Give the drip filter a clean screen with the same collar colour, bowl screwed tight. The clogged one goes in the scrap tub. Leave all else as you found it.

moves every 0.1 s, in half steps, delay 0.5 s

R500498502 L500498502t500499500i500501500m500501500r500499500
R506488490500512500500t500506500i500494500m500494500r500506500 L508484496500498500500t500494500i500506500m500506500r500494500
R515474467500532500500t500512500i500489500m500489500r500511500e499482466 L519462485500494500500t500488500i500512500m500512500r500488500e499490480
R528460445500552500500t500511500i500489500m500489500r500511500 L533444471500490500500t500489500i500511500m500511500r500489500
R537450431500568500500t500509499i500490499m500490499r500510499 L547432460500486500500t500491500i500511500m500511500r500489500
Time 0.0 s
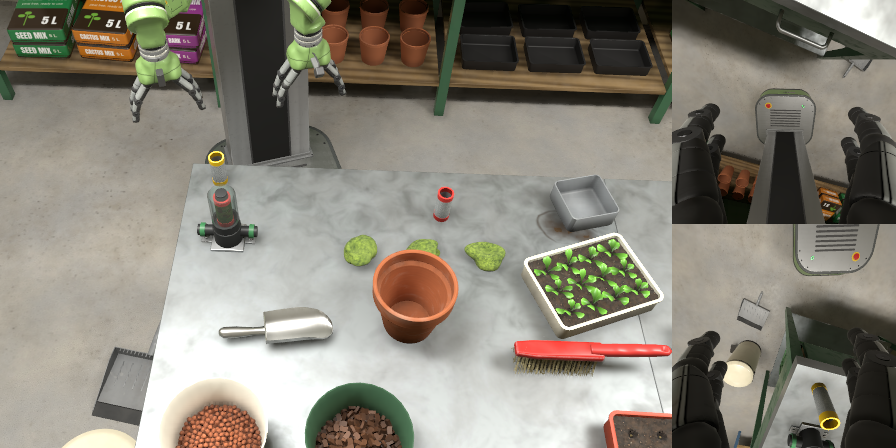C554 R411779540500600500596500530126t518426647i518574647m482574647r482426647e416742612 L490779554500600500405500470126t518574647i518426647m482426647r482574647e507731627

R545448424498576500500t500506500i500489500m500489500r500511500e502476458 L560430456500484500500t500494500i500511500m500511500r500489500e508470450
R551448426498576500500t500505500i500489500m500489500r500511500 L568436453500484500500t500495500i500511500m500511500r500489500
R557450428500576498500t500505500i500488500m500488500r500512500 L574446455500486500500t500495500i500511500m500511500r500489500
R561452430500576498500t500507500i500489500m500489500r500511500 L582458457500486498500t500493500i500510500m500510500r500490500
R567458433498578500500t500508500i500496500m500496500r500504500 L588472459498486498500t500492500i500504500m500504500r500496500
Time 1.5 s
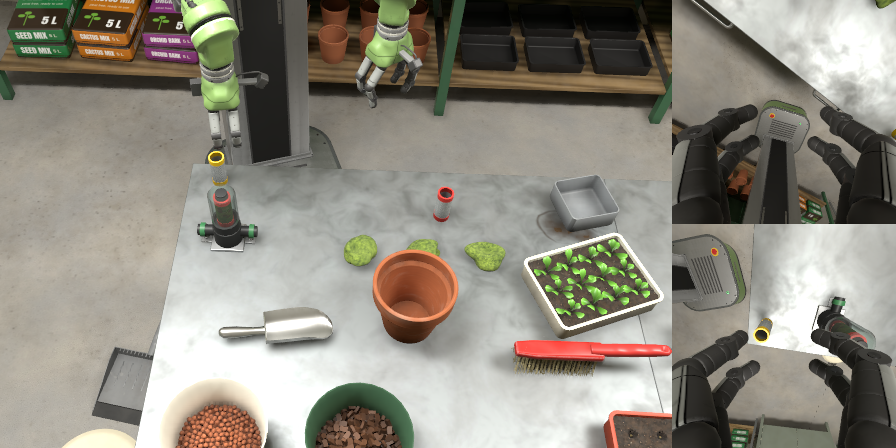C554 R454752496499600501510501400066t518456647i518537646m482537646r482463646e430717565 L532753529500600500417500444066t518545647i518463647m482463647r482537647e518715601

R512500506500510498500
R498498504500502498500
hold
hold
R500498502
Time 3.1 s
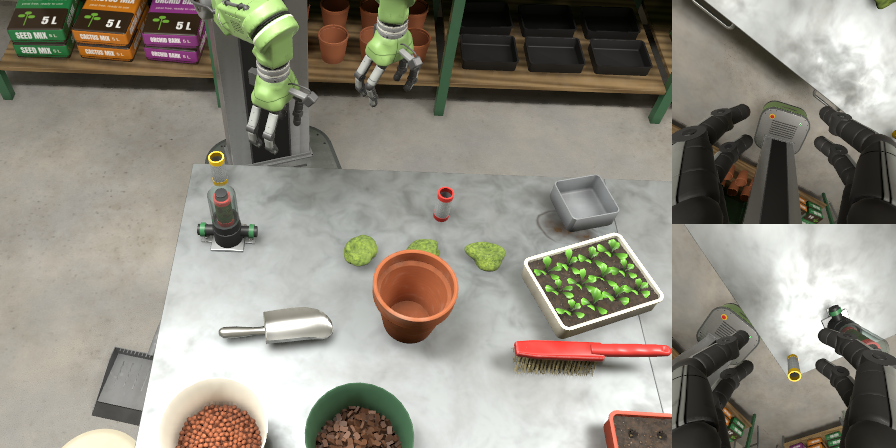C554 R477751495500600500452500412070t518457647i518543647m482543647r482457647e443716559 L532753529500600500417500444071t518544647i518457647m482457647r482543647e517715602

B543524438
B544525436
B542524440
B535520448
B525514462
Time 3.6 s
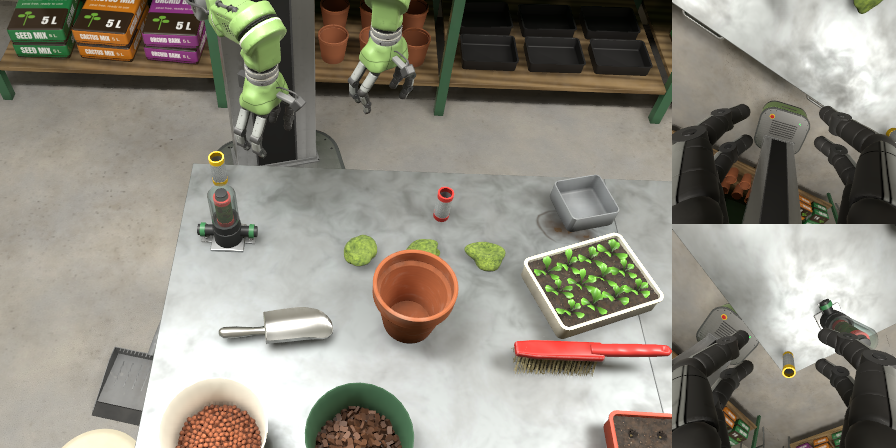C554 R470750490500600500446500416070t518457647i518543647m482543647r482457647e443716554 L528752520500600499413500451071t518544647i518457647m482457647r482543647e520715591

B514508478
hold
hold
hold
hold
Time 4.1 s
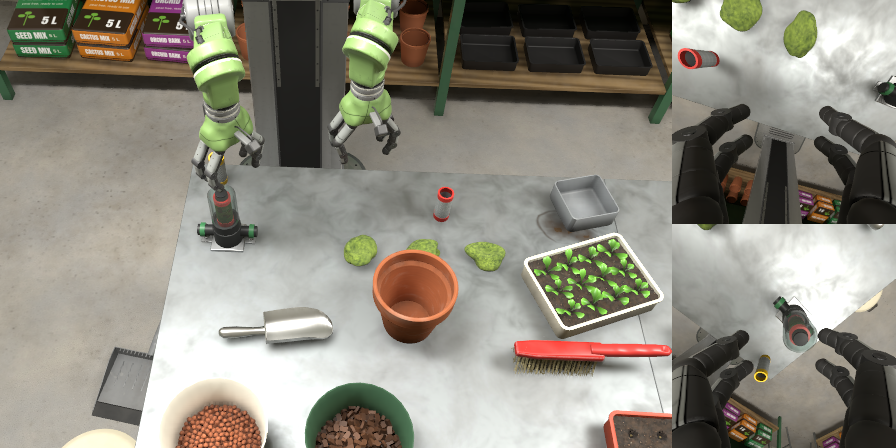C554 R455751469500600501428500430070t518457647i518543647m482543647r482457647e441716541 L518754485500600500404500471071t518544647i518457647m482457647r482543647e525715560

hold
hold
hold
hold
hold
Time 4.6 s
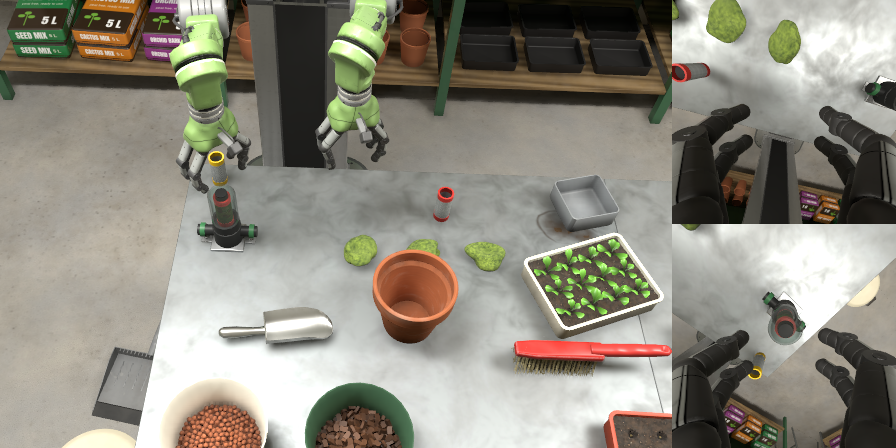C554 R450750469500600500426500433070t518457647i518543647m482543647r482457647e440716540 L513752483500600499403500475071t518544647i518457647m482457647r482543647e524715555

hold
R499518503t500501500i500499500m500499500r500501500
R500542500t500509499i500488499m500488499r500512499
R497560499500498500500t500502500i500498500m500498500r500502500
R498570501t500508499i500489499m500489499r500511499
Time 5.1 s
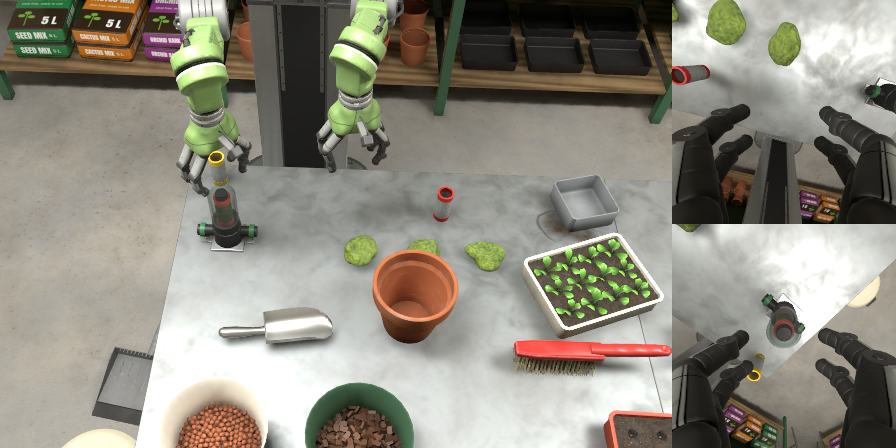C554 R450751467500600500426500433070t518457647i518543647m482543647r482457647e440716539 L514753481500600500403500475071t518544647i518457647m482457647r482543647e524715555

R499568503t500498500i500503500m500503500r500497500
R500556504498498501500t500502500i500498500m500498500r500502500
R500542504t500501500
R500530504i500497500m500497500r500503500
R501516502t500507500i500492500m500492500r500508500
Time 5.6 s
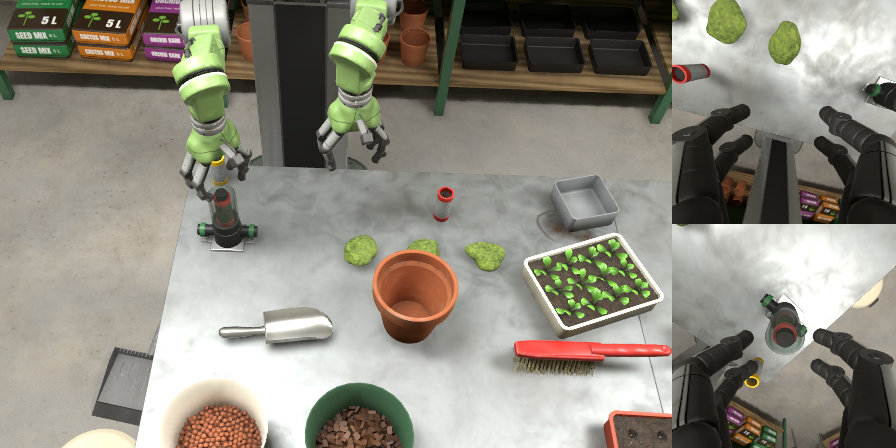C554 R450759467500600500426500433059t518462646i518537646m482537646r482463646e440722539 L514753482500600500403500475071t518544647i518457647m482457647r482543647e524715555

R501506502t500512500i500488500m500488500r500512500
R499502503t500511500i500489500m500489500r500511500
Rt500502500i500495499m500495499r500505499
Rt500514495i500476491m500475491r500525491
R499502503500496500500t500529487i500458478m500457478r500543478
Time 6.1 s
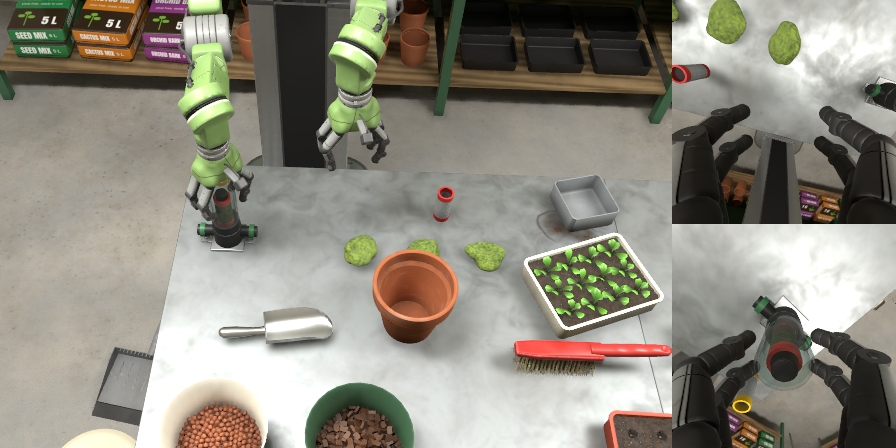C554 R450773467500600500427500432055t518464646i518535646m482535646r482465646e440733541 L514753482500600500403500475071t518544647i518457647m482457647r482543647e524715555

R499502503500476500500t500531485i500455475m500454475r500546475
R500500504500452500500t499533484i500453473m500452473r500549472
R499498503500424500500
R499498503500402500500
R499498503500394500500
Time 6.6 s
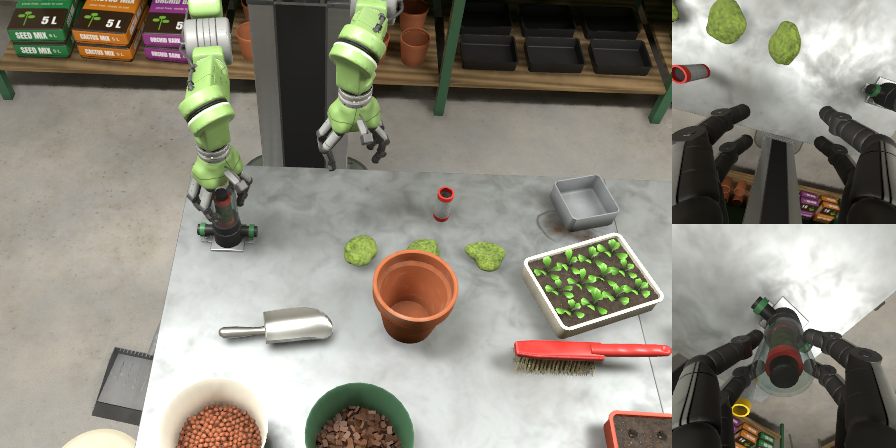C554 R450775467500600500427500432038t519473646i518527646m482528646r482472646e440734541 L514753482500600500403500475071t518544647i518457647m482457647r482543647e524715555

R499498503500392500500
R499498503500392500500
R499498503500392500500
R501498502500392500500
R501498502500392500500
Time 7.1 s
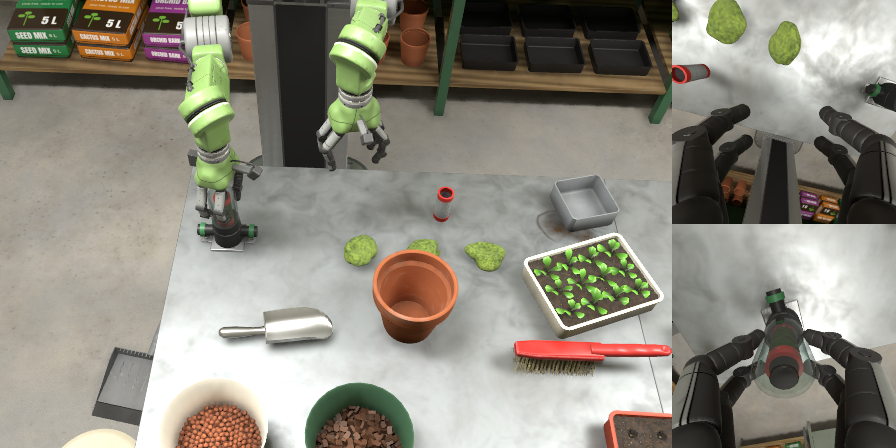C554 R450775467500600500482500402036t519474645i518526645m482527645r482473646e439733541 L514753482500600500403500475071t518544647i518457647m482457647r482543647e524715555

R501498502500392500500
R501498502500392500500
R501498502500392500500
R501498502498392501500
R501498502498392501500
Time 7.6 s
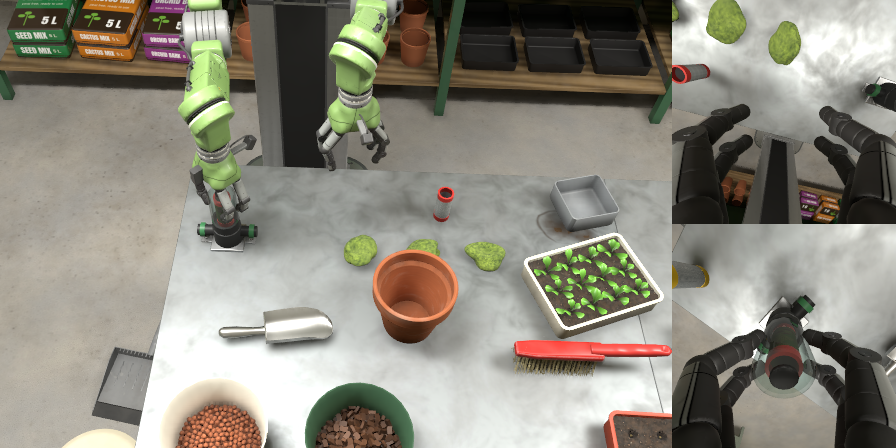C554 R450775467500600500575500434036t519474645i518526645m482527645r482473646e439730542 L514753482500600500403500475071t518544647i518457647m482457647r482543647e524715555

R501498502501392502500
R501498502500392500500
R501498502500392500500
R501498502500392500500
R501498502500392500500
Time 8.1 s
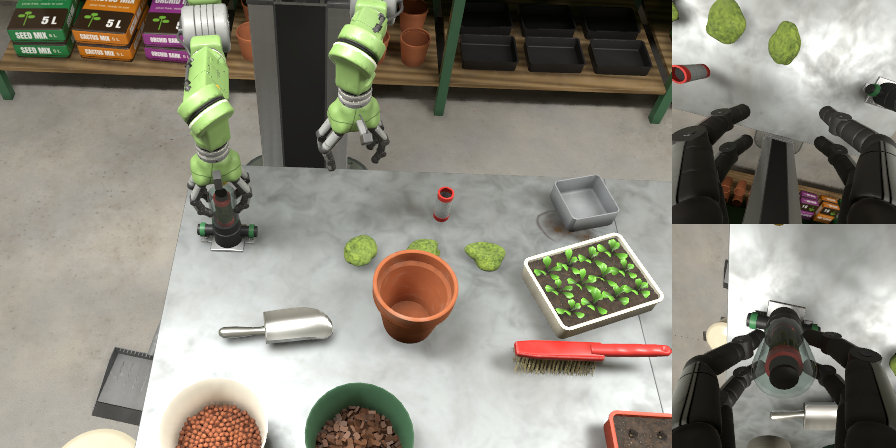C554 R450774468500600500595500530036t519474645i518526645m482527645r482473646e439727543 L513753482500600500403500475071t518544647i518457647m482457647r482543647e524715555

R501498502498394501500
R501498502498394501500
R501498502500392500500
R501498504500392500500
R501498504500392500500
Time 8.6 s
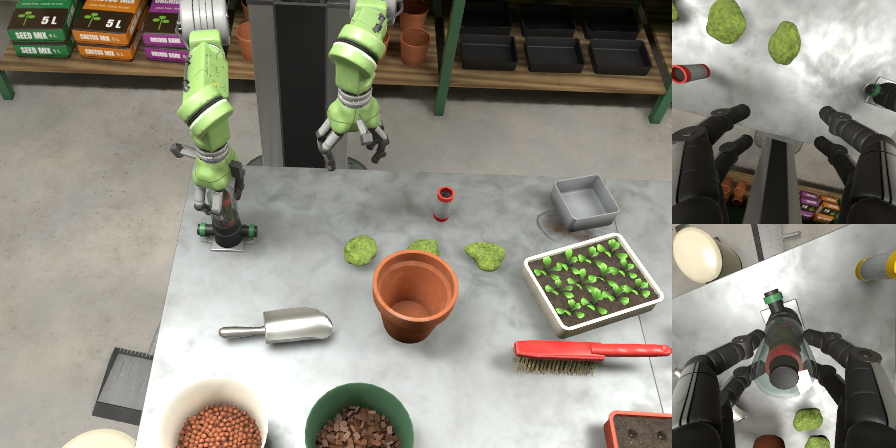C554 R450774467500600500523500597036t519474645i518526645m482527645r482473646e439723543 L513753482500600500403500475071t518544647i518457647m482457647r482543647e524715555

R501498504500392500500
R501498504500392500500
R501498504500392500500
R501498504500392500500
R501498504500394500500
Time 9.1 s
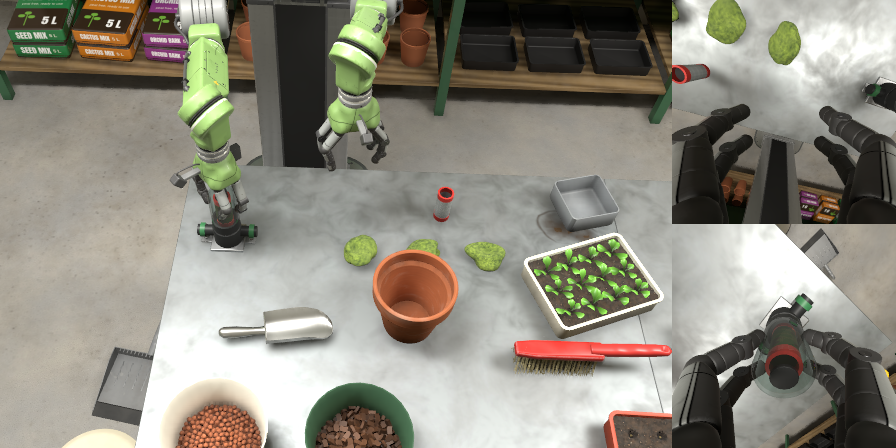C554 R450774467500600500430500571036t519474645i518526645m482527645r482473646e439719544 L513753482500600500403500475071t518544647i518457647m482457647r482543647e524715555

R499498503500394500500e499492498
R499498503500400500500
R499498503500438500500
R499498503500478500500
hold
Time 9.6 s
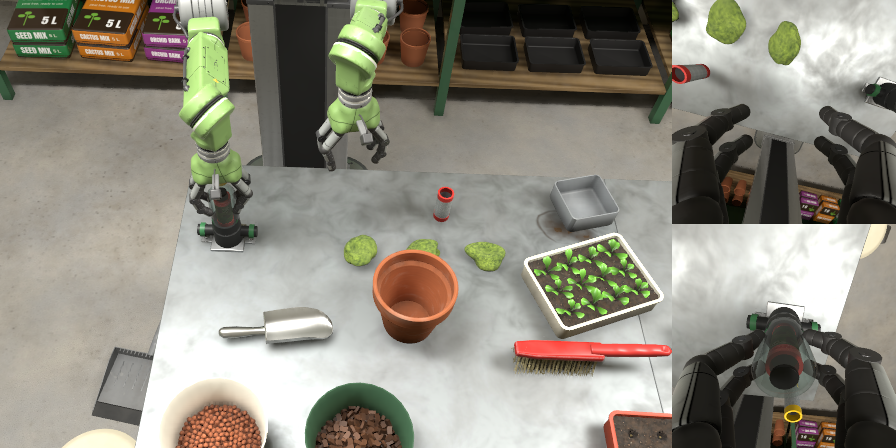C554 R450774467500600500403500476036t519475645i518526645m482527645r482473646e439714544 L513753482500600500403500475071t518544647i518457647m482457647r482543647e524715555

hold
hold
Ri501453473m501452473r501548472
R500498504i501453473m501452473r501548472
Ri501453473m501452473r501548472
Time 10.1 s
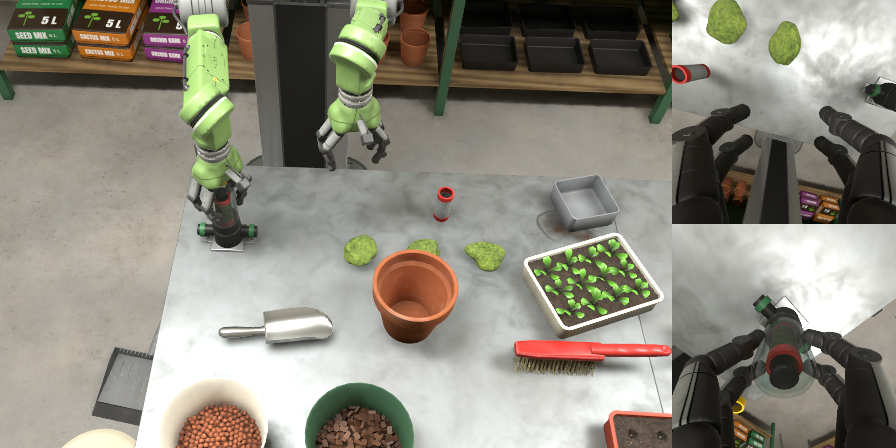C554 R450774467500600500432500427036t519474645i518526645m482527645r482473646e439712544 L514753482500600500403500475071t518544647i518457647m482457647r482543647e524715555

Ri501453473m501452473r501548472
R498496505i501453473m501452473r501548472
Ri501453473m501452473r501548472
Ri501453473m501452473r501548472
R500498504t499517494i501473490m501473490r501527490
Rt500499500i500499500m500499500r500501500
R498500505i500501500m500501500r500499500
Rt500499500i500501500m500501500r500499500
R500502504t500499500i500501500m500501500r500499500
Rt500498500i500501500m500501500r500498500
R499502503500524500500t499492500i500506500m500506500r500493500
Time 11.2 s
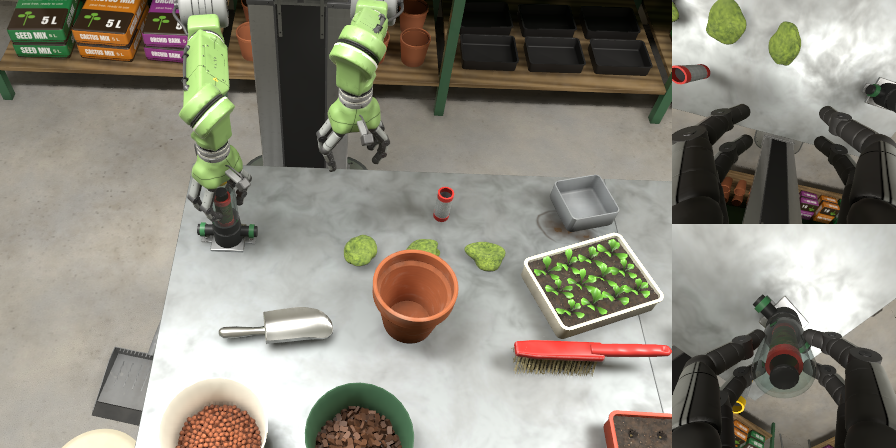C554 R450774467500600500432500427036t519474645i518527645m482527645r482473646e439712544 L514753482500600500403500475071t518544647i518457647m482457647r482543647e524715555

R499502503499566498500t499491501i500507501m500507501
R499498503499594498500t499494501i500507501
R499496503500602500500i500503501m500502501
R499498503500604500500r500499501
R501498502500604500500i500499500m500499500
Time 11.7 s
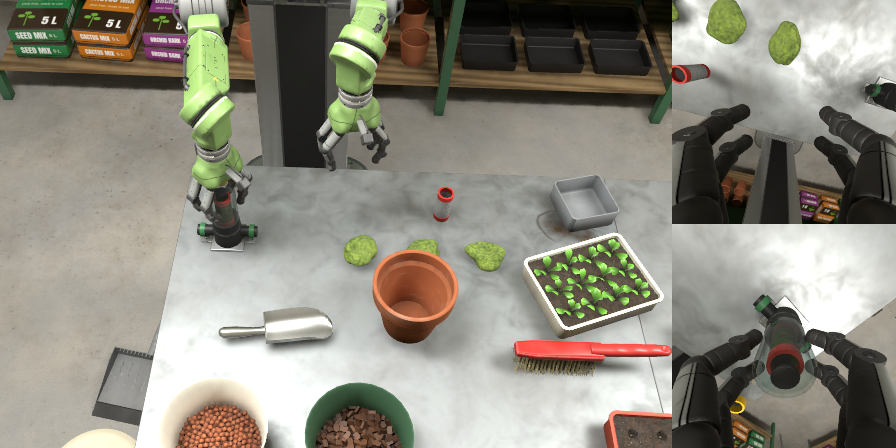C554 R450774468500600500430500428044t519471646i518531646m482531646r482470646e439713545 L514753482500600500403500475071t518544647i518457647m482457647r482543647e524715555

R499498503500604500500
R499498503500604500500
R500498504500604500500
R501496504500604500500
R501498502500604500500
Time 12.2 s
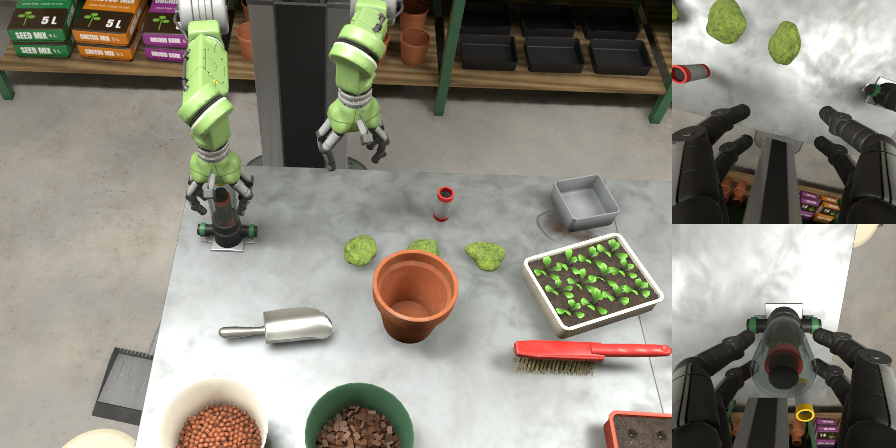C554 R450774468500600500400500510059t518463647i518538647m482537647r482463646e439717544 L514753482500600500403500475071t518544647i518457647m482457647r482543647e524715555

R499498503500604500500
R499498503500604500500
R499498503500604500500
R499498503500604500500
R499498503500604500500
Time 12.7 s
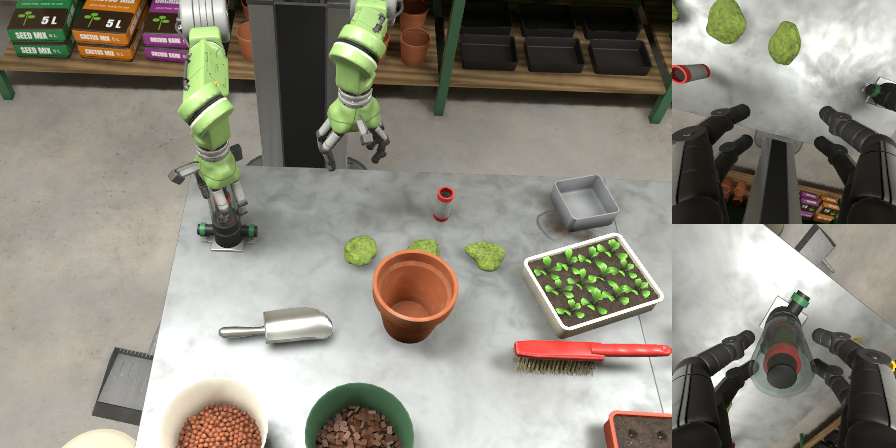C554 R450774468500600500454500589058t518463647i518537647m482536647r482463647e439722544 L514753482500600500403500475071t518544647i518457647m482457647r482543647e524715555

R501498502500604500500
R501498502500604500500
R501498504500604500500
R500498504500604500500
R499496503500604500500
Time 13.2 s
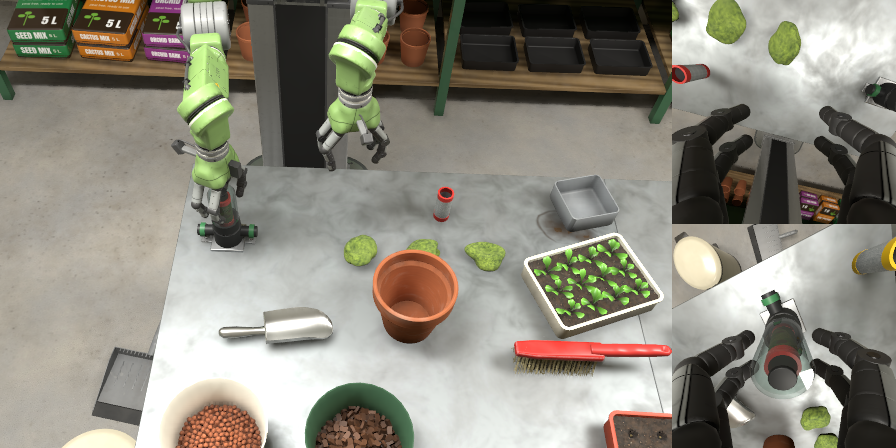C554 R450774468500600500549500587058t518463647i518537647m482536647r482463647e439726543 L514753482500600500403500475071t518544647i518457647m482457647r482543647e524715555

R499496503500604500500
R499498503500604500500
R499498503499604498500
R499498503499604498500
R499498503500604500500
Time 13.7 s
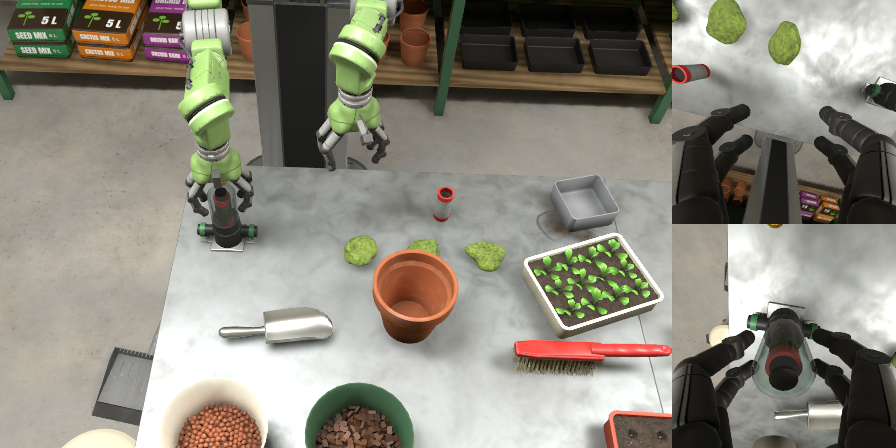C554 R450774468500600500600500507058t518463647i518537647m482536647r482463647e439730543 L514753482500600500403500475071t518544647i518457647m482457647r482543647e524715555

R500498504500604500500
R500498504500604500500
R501496502500604500500
R501498502500604500500
R499498503500604500500
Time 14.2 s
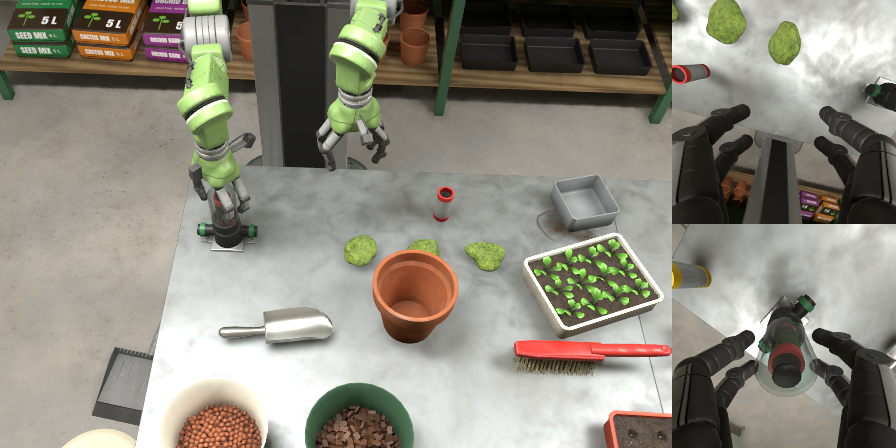C554 R450774468500600500560500420058t518463647i518537647m482536647r482463647e439733542 L514753482500600500403500475071t518544647i518457647m482457647r482543647e524715555

R499498503500604500500
R499498503500580500500t500506500i500494500m500494500r500506500
R500498504498538501500t500511500i500489500m500489500r500511500
R500500504t500512500i500488500m500488500r500512500
Rt500503500i500494499m500495499r500505499
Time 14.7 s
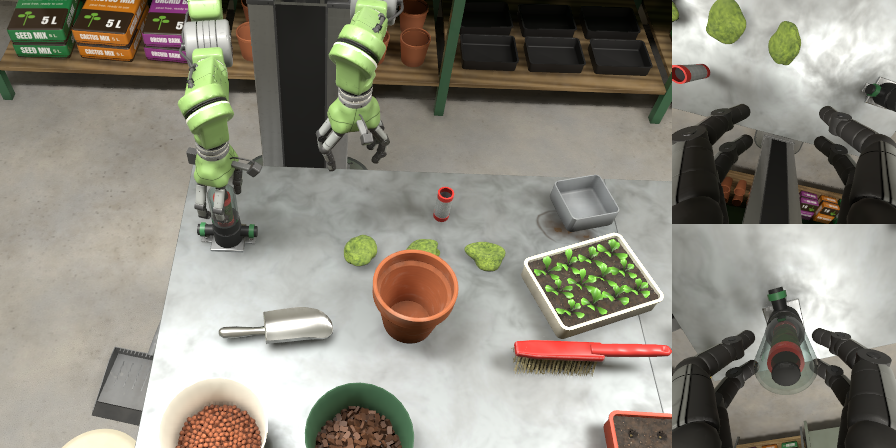C554 R450774468500600500466500406058t518463647i518537647m482536647r482463647e440735541 L514753482500600500403500475071t518544647i518457647m482457647r482543647e524715555

R499500503500476500500t500516495i500474491m500477492r500522492
R499500503502434499500t500529487i500457479m500460480r500539480
R500500504502404499500t500528488i500459481m500463482r500536483
R501498504500396500500t500530486i500455477m500459479r500539480
R501496504500396500500t499533485i500452474m500456476r500543477
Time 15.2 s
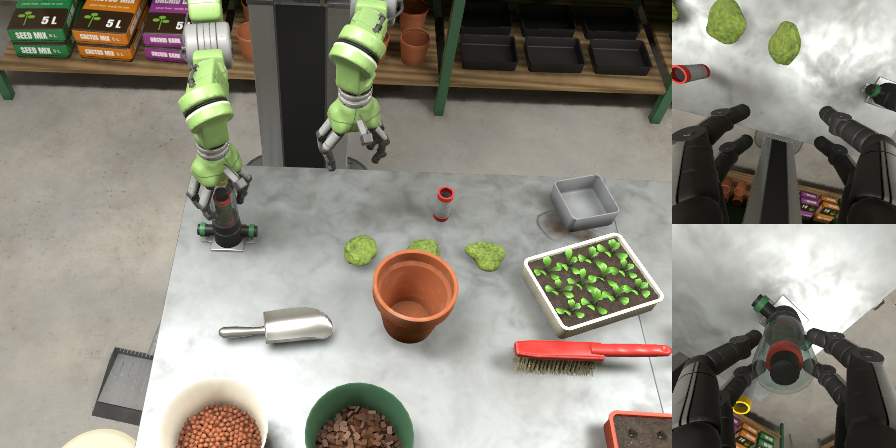C554 R450774468500600499427499432045t518471647i518531648m482528647r482473647e440736541 L514753482500600500403500475071t518544647i518457647m482457647r482543647e524715555

R502496506500396500500t499534483i500450471m500454473r500545474
R502496506500396500500t499534484
R502496506500396500500t499533484r500544475
R503496507500396500500
R503496507501396502500
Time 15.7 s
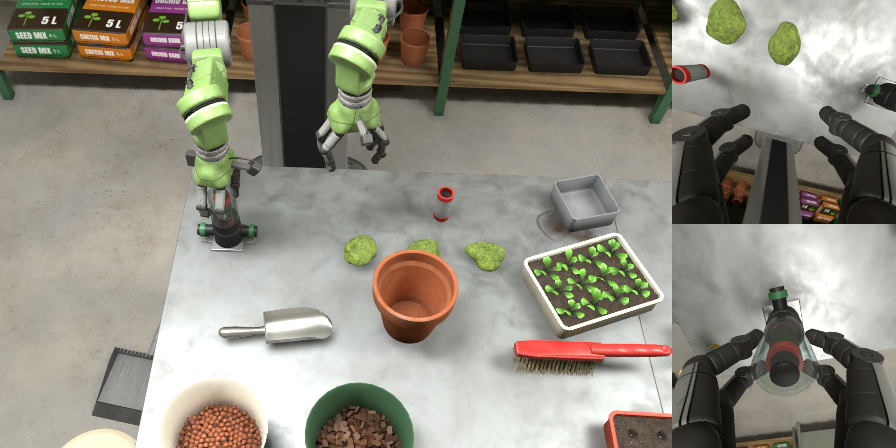C554 R449774468500600500491500400040t520473646i518529646m482526646r482475645e439735541 L513753482500600500403500475071t518544647i518457647m482457647r482543647e524715555

R501496508501396502500
R502496510500396500500
R502496510500396500500
R500496511501396502500
R500496511501396502500
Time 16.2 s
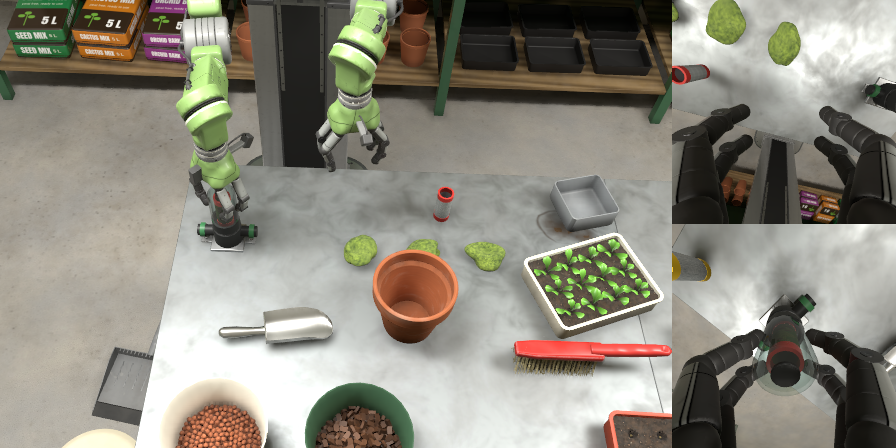C554 R449774467500600499578499437040t520474645i518529646m482526645r482476645e439733542 L513753482500600500403500475071t518544647i518457647m482457647r482543647e524715555

R498496512501396502500
R498496512500396500500
R496496510500396500500
R496496510500398500500i501451472m501455474r501545474
R495496509501398502500
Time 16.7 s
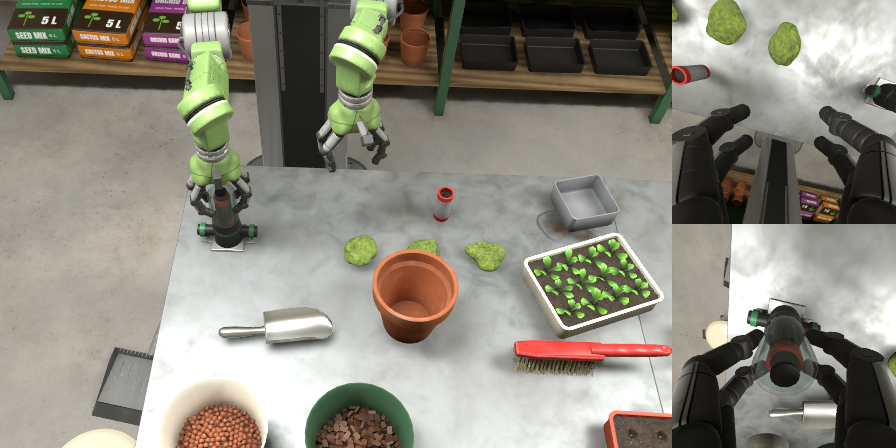C554 R450774467500600500595500531039t520473645i518529646m482526645r482476645e439730542 L514753481500600500403500475071t518544647i518457647m482457647r482543647e524715555

R495496509499396503500
R495496509498396501500
R494496507500396500500
R493496505500396500500i501451472m501455475r501545474
R493496505500396500500
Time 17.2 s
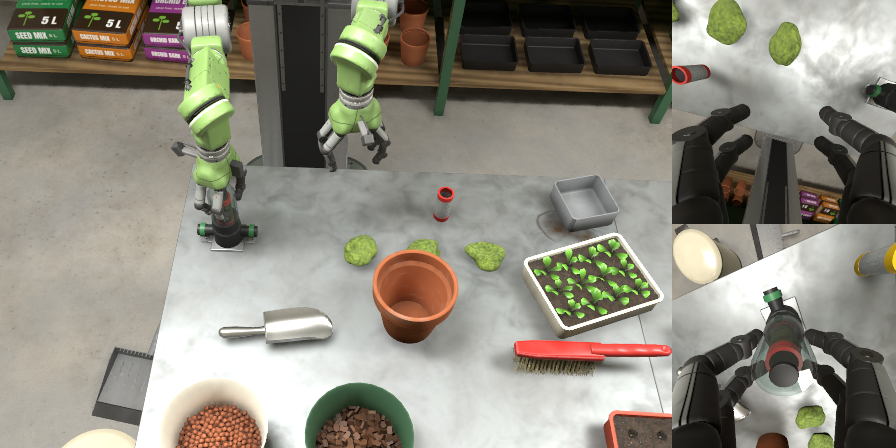C554 R450774467500600500527500596040t520473645i518528646m482525645r482475645e439727543 L514753482500600500403500475071t518544647i518457647m482457647r482543647e524715555

R493496505500396500500i501451472m501455475r501545475
R495496504498396501500i501451472m501455475r501545474
R495496504498396501500i501451472m501455475r501545474
R495496504500396500500i501451472m501455475r501545475
R496496501500398500500i501451472m501455475r501545475
